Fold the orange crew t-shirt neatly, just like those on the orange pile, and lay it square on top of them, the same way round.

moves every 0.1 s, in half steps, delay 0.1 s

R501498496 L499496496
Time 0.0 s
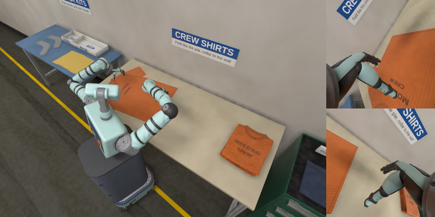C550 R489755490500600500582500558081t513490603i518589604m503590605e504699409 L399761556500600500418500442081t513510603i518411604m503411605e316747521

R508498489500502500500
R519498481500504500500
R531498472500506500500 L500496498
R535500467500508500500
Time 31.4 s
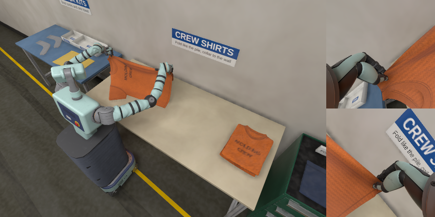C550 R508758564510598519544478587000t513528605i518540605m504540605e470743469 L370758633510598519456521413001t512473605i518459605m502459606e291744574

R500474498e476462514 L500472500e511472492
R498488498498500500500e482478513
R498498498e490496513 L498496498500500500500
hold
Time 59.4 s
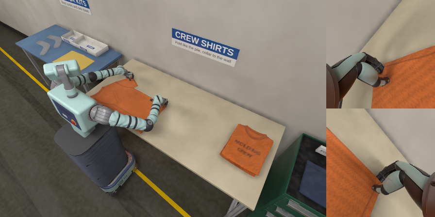C550 R493826528500600500559500581015t512524604i517552605m504550606e464772437 L407825622500600500441500419021t512478604i517445605m504445605e338761558

R497504495t500505500i500495500m500494500 L491504493t501496500i500505500m500504500
R497504495t500505500i500495500m500494499 L493504493t500496500i500505500m500504500
R497504493t500505500i500495500m500494499 L493504493t500496500i500505500m500504500
Rt500506500i500495500m500494499 L493504493t500496500i500505500m500504500
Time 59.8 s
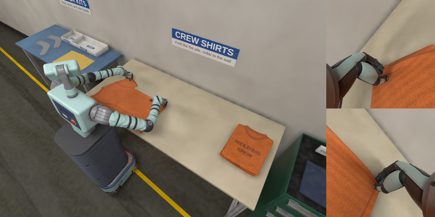C550 R493825527500600500559500581005t512528605i518547606m504544606e464772436 L406825621500600500441500419010t512473604i517451605m504449605e335763558

R497504495t500506500i500494500m500494500 L491504493t500496500i500505500m500504500
R497504495t500501499i500494498m500495499 L493504493t500496500i500505500m500504500
Rt500503499m500498499 L493504491t500496500i500505499m500505500
Rt501516495i499491496m501493496 L493506493t500495500i500506499m500505500
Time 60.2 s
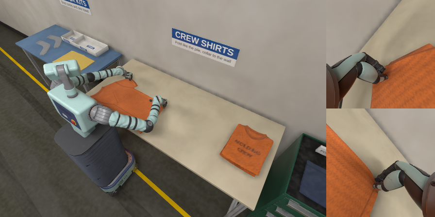C550 R493825527500600501559500581000t513529605i518542605m503541607e464772436 L405825620500600501441501419003t512470605i517455606m504454605e333764559

Rt503528489i498486493m501490494 Lt500494500i500501500m500505500
Rt504535482i498481489m501487492 L494506497t501498500m500506500
Lm500505499
R500504500t504533483i497481489 Lt502484495i499512496m500505497
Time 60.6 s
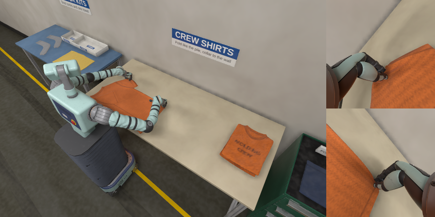C550 R492825526500600501559500581000t512532605i518541605m504540605e464772435 L405825619500600500441500419001t512470606i518455606m503457606e332764559

Lt503472489i498519492m501508495
Lt505464482i497524488m501511493
hold
hold
hold
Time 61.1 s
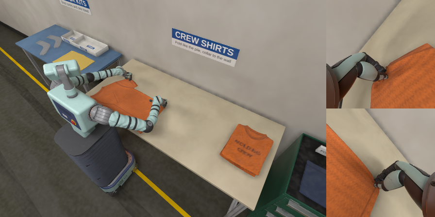C550 R492826527500600501559500581000t512533605i518540605m503540605e464772435 L405825619500600500441500419000t513468606i518457606m504458606e332764559

R500498498 L496498497
R500492498502500498500 L494488497502500498500
R498488498 L494480497
R494486497503500496500 L493474493502500498500
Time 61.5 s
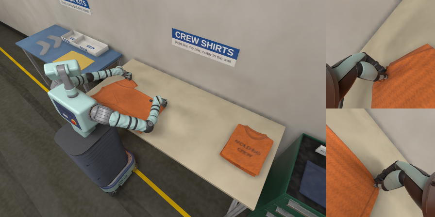C550 R493825527500600501559499581000t512533605i518540605m503540605e464772435 L405824619500600501441501419000t513468606i519457606m505458605e330765560

R495486493505500497500 L492470489505500497500
R495484493505500497500 L490466486505500497500e472496510
R493482493505500497500 L486464484505500497500
R491482493505500497500 L485462481505500497500
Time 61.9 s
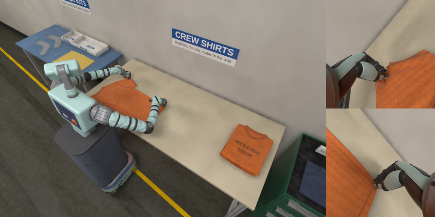C550 R492822526503600504559495581000t512533605i518540605m503540605e464772432 L403817617502600504441505419000t513468606i519457606m505458605e324765562

R492482489505500497500 L481458477505500497500
R490480486507500497500 L478454470505500497500
R488478484507500497500 L473450464505500497500
R487478480505500495500i497481490 L468450457505500495500
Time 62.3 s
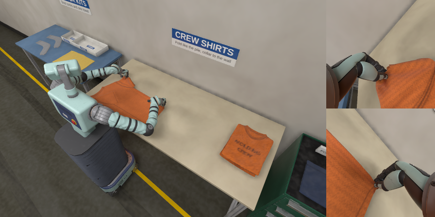C550 R490818524505599508559490580000t512533605i518540605m503540605e465772428 L399808611505599509442510419000t513468606i519457606m505458605e314765564

R485476478505500495500 L465448452505500495500
R483476477507500495500 L462448446505500497500
R480478475507500497500 L458450441505500497500e447494502
R480480473507500497500i497481489m501488493 L455454436505500497500e445492500
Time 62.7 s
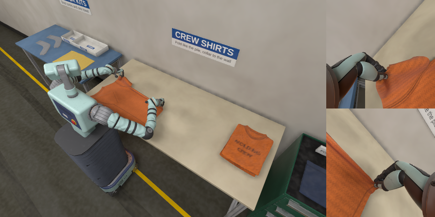C550 R487814519509599513558484580000t512532605i518540605m503540605e464772421 L391797600509599513442516420000t513468606i519457606m505458605e302766564

R480482473507500495500 L451462434505500497500
R480484473507500495500 L453468436505500495500
R486490484 L470480459
R495496495
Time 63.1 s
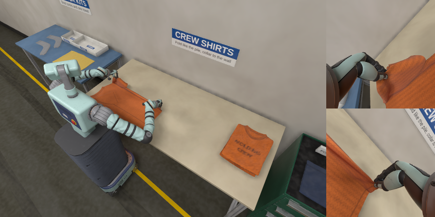C550 R483810513513598518558478579000t512532605i518540605m504540605e463772413 L382789587513598518443522421000t513468606i519457606m505458605e289765562

L500500500500500502500
hold
hold
hold
